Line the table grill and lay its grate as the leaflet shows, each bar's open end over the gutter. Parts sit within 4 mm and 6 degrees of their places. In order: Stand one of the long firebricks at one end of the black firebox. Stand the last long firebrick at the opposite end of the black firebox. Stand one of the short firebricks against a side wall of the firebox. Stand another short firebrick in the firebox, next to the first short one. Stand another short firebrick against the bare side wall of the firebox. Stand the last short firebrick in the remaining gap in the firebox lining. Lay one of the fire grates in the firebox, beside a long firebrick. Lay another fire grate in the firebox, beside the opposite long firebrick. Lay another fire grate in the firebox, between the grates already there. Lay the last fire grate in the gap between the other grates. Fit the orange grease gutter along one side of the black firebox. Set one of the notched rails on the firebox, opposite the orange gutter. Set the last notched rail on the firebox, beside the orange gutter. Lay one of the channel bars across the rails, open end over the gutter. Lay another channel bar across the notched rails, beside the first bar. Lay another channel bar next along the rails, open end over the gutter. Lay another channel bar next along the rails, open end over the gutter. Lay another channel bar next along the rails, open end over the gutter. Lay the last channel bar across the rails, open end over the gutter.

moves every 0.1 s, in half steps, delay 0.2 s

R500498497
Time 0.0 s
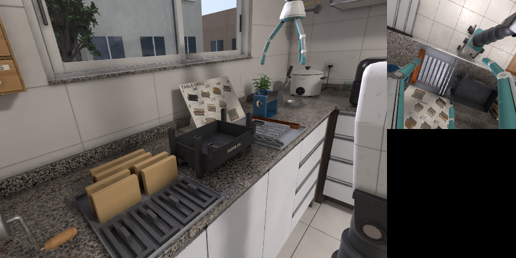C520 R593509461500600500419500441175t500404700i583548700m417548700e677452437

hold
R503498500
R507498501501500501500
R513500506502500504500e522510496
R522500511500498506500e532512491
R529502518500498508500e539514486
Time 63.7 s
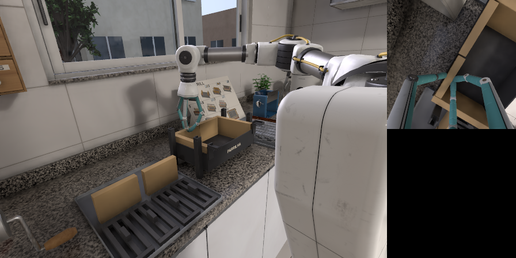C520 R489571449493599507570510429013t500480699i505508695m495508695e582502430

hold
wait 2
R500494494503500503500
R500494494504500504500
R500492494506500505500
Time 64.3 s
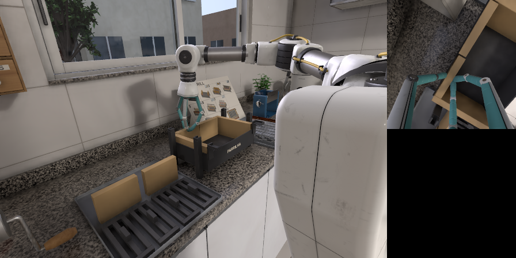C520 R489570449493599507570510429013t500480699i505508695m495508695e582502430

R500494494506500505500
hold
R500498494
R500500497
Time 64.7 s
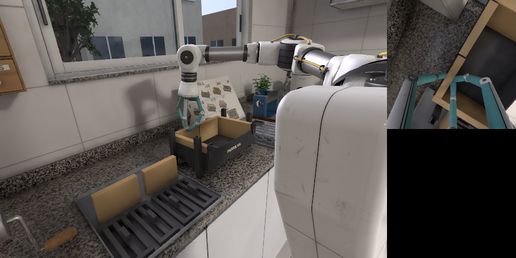C520 R489570449490599510569514429013t500480699i505508695m495508695e584502430

R500502497
hold
hold
R500502497t500515495i494491497m506491497
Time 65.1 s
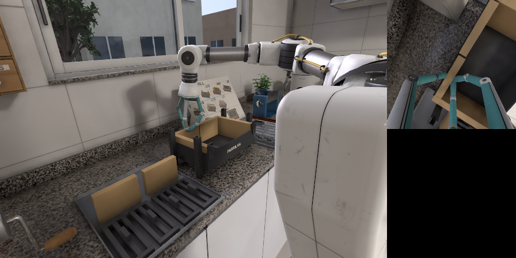C520 R489570449490599510569515429013t500480699i505508695m495508695e584502430

Rt500510497i499494499m501494499
R500500497t500502500i509500503m491500503
R500500497t500497501i515503504m485503504
Rt500496501i516504504m484504504
Ri512504502m488504502
Rt500498500i504502501m496502501
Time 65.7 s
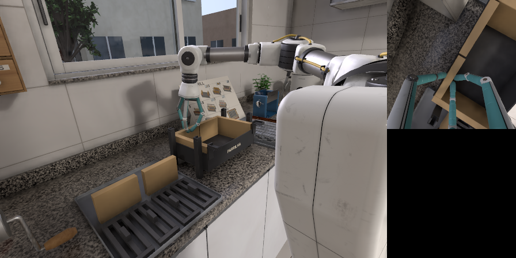C520 R489571449490599510569515429022t500479699i512509698m488509698e584502430

Ri499500500m501500500
R500496497t500501500i498499500m502499500
R498486496t500501500
R498470493t500498500i502501500m498501500
R495444485t500497500i503502500m497502500
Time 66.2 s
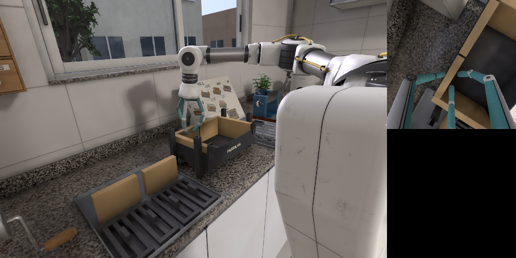C520 R489571449490599510569515429035t500476700i521512700m479512700e584502430

R490424469498500496500t500497500
R478416443497500495500
R465420416495500493500e455454487
R454440389493498493500
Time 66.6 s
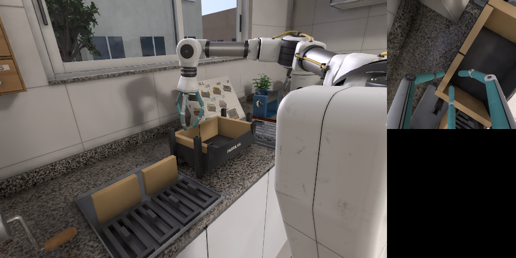C520 R488563447490599510569514429042t500473700i524514700m476514700e584500429

R449460374493500493500
R447482364493500493500
R445498363493500493500
R445512363493500493500
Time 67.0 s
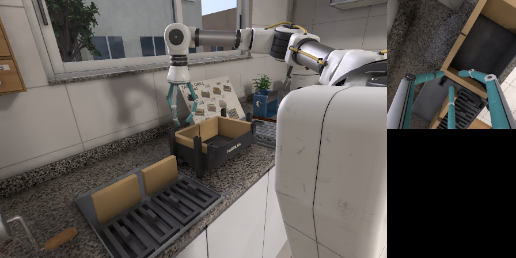C520 R482554431493600507570509429042t500472700i524514700m476514700e576493427

R447522364491500492500
R447536367491500492500
R450550375493500493500
R460564398
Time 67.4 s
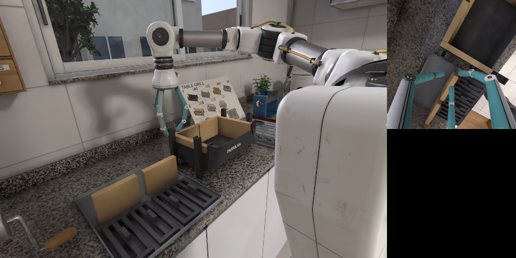C520 R473556411497600503570504429042t500472700i524514700m476514700e564492425

R471570424497500497500e454526491
R484560454
R494544476
R498526490
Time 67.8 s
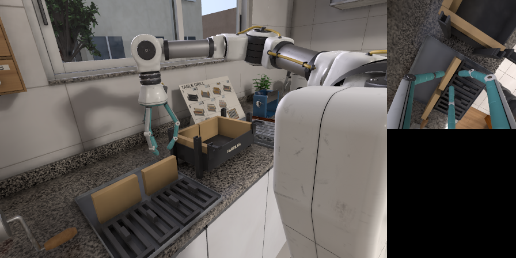C520 R467566395500600500570500429042t500472700i524514700m476514700e553495422

R500512494
hold
hold
R500500497
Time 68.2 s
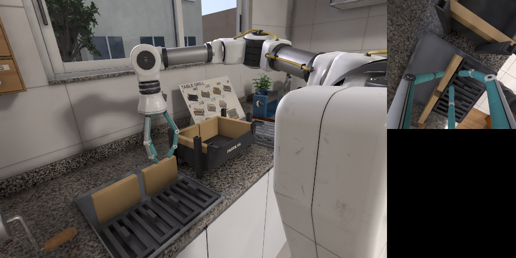C520 R467571394500600500570500429042t500472700i524514700m476514700e551497422

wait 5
R499500499
hold
hold
R500498497
hold
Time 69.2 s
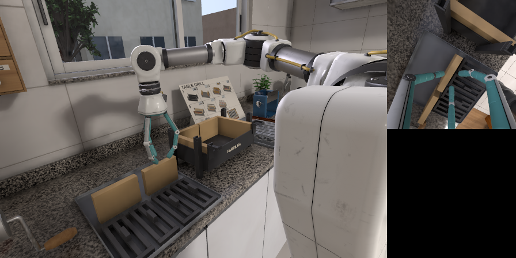C520 R467571394500600500570500429042t500472700i524514700m476514700e551497423

hold
R500506494
R500516494
R500530494
R498536496
R498538496
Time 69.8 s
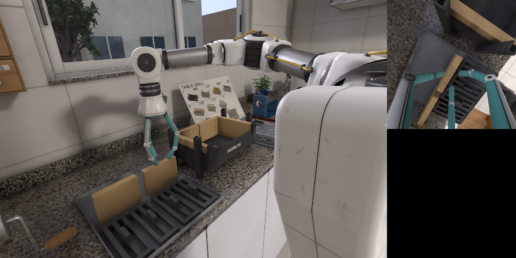C520 R467572394500600500570500429042t500472700i524514700m476514700e551497423

R500532497t500503500i497498500m503498500
R500522497t500509500i492495500m508495500
R500512497t500504499i498499499m502499499
Rt500507498i491495497m508495497
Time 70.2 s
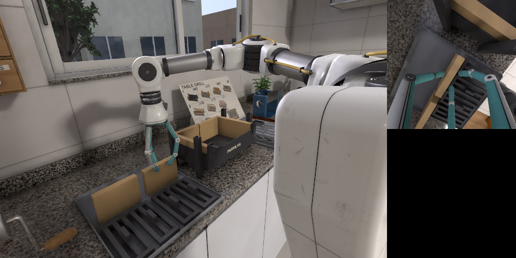C520 R467578393500600500570500429038t500474700i522513700m478513700e550500423

Rt500511496i485492494m514492494
Rt500518494i477487491m522487491
Rt500518494i484488493m517488493
Rt500521493i491488496m510488496
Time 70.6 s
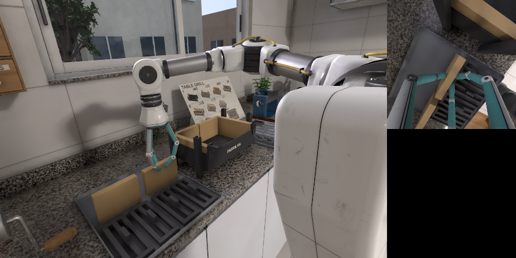C520 R467579394500600500570500429018t500480698i510509697m489509696e550501423

Ri495487497m506488497
Rt500519494i495486497m505487497
Ri496485496m505486496
R500492497i496485496m504485496
R500482497
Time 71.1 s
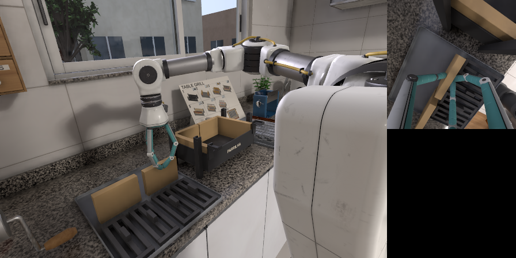C520 R467579393500600500570500429013t500480698i505507696m494507696e550501423

R503462497i497485496m503485496
R504434498
R510406504t500521493i499485497m502485497
R519380509
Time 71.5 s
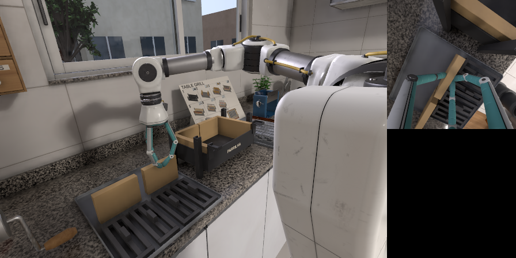C520 R467577394500600500570500429012t500479699i505506696m494506696e550501423

R534366519i500485497m501485497
R550362528499500499500
R566372540i501485497m500485497
R581384548
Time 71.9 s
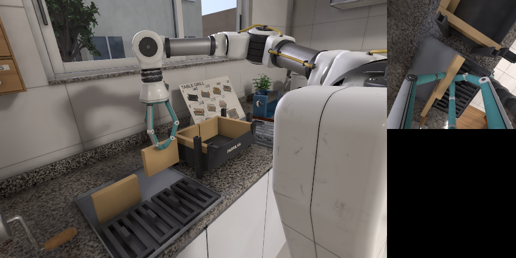C520 R470560396500600500570500429012t500479699i506506696m493506696e554494423

R593400558e591466509
R603416562e603478511
R610432568500500497500e610484509
R616446571
